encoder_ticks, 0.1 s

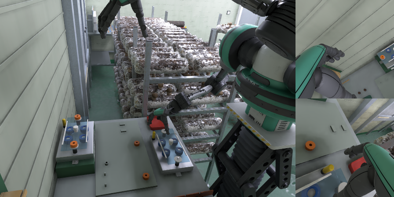R joints -12 33 -24 125 -13 -95 85, 331 -256 96, 0 1 -100, 61 -79 -1, 96, tips 15 -13 123, 24 106 124, 6 106 125, -10 40 66, -21 39 60. L joints 121 5 -86 61 -97 91 -124, 533 -50 606, 0 0 -100, -100 0 0, 96, tips 15 12 123, 21 -106 124, 4 -106 125, -13 -107 122, -28 -104 102. Torso joints 448. Base. Camera 603 526 720, -22 -85 -48, -97 22 6
1908,2425,1779,3476,1904,963,3013,96,15,-13,123,24,106,124,6,106,125,-10,40,66,-21,39,60,3426,2109,1073,2745,944,3078,633,96,15,12,123,21,-106,124,4,-106,125,-13,-107,122,-28,-104,102,448,0,0,2048

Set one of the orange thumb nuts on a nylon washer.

1910,2431,1782,3482,1912,964,3002,82,15,1,124,24,94,125,6,96,125,-10,40,66,-21,39,60,3426,2108,1073,2745,944,3078,633,96,15,12,123,21,-106,124,4,-106,125,-13,-107,122,-28,-104,102,448,0,0,2048
